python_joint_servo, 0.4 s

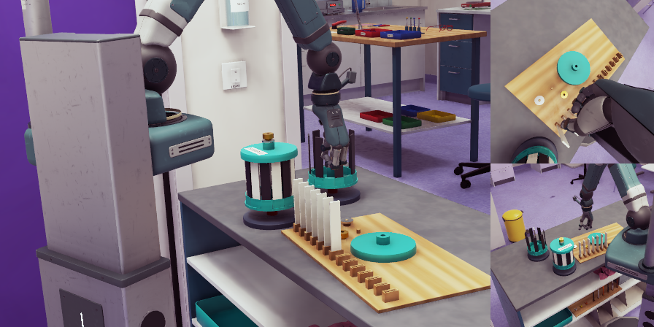R joints 23 30 122 27 93, 458 -135 193, 27 54 -80, -35 -72 -60, 5, tips 15 37 125, 21 56 98, 4 59 103. Torso joints 767. Base. Camera -900 -1119 628, 71 65 -25, 66 -75 -6
arm.servo_j([0.405, 0.528, 2.132, 0.474, 1.624])
arm.gripper.move(0.005)
arm.move_thumb(0.015, 0.037, 0.125)
arm.move_index(0.021, 0.056, 0.098)
arm.move_middle(0.004, 0.059, 0.103)
torso.move(0.767)
base.move(0.000, 0.000, 0.000)

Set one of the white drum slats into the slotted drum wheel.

arm.servo_j([0.690, 0.511, 2.267, 0.363, 1.383])
arm.move_thumb(0.014, 0.037, 0.124)
